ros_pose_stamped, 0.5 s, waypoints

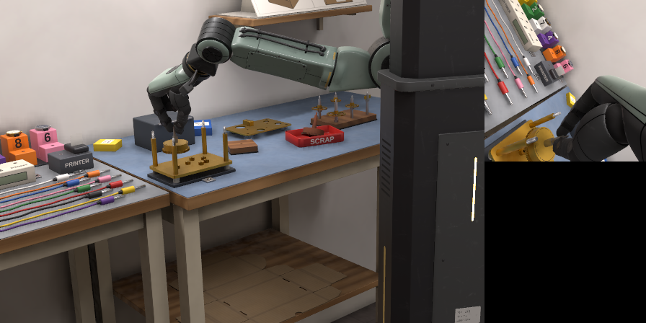R 316 457 124, 37 -9 -93, 64 75 18, 0, tips 20 44 148, 23 65 150, 8 54 76, -14 51 67. Base. Camera -1268 537 510, 95 -14 -29, -15 -99 -4
pose: {position: {x: 0.3164, y: 0.4566, z: 0.1243}, orientation: {x: 0.352, y: 0.916, z: 0.025, w: 0.190}}
gripper: {position: 0.0000}
thumb: {thumb_x: 0.0198, thumb_y: 0.0444, thumb_z: 0.1482}
index: {index_x: 0.0230, index_y: 0.0653, index_z: 0.1503}
middle: {middle_x: 0.0082, middle_y: 0.0537, middle_z: 0.0758}
ring: {ring_x: -0.0136, ring_y: 0.0513, ring_z: 0.0674}
base: {forward: 0.0000, left: 0.0000, turn_left: 0.000}

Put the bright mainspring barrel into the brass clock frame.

pose: {position: {x: 0.3161, y: 0.4563, z: 0.1072}, orientation: {x: 0.352, y: 0.916, z: 0.026, w: 0.190}}
thumb: {thumb_x: 0.0238, thumb_y: 0.0594, thumb_z: 0.1432}
index: {index_x: 0.0245, index_y: 0.0513, index_z: 0.1449}
middle: {middle_x: 0.0082, middle_y: 0.0529, middle_z: 0.0764}
ring: {ring_x: -0.0135, ring_y: 0.0505, ring_z: 0.0679}
